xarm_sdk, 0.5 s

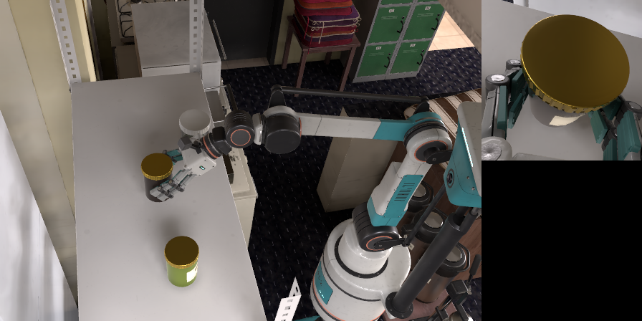R 696 -82 447, 80 0 -60, 0 -100 0, 71. Camera 772 734 1502, -22 -61 -76, -97 25 8
arm.set_servo_cartesian([695.8, -82.1, 446.7, -179.6, -53.0, -0.6])
arm.set_gripper_position(501)

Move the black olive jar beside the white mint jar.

arm.set_servo_cartesian([592.6, -98.1, 433.0, -179.6, -53.1, -3.8])
arm.set_gripper_position(432)
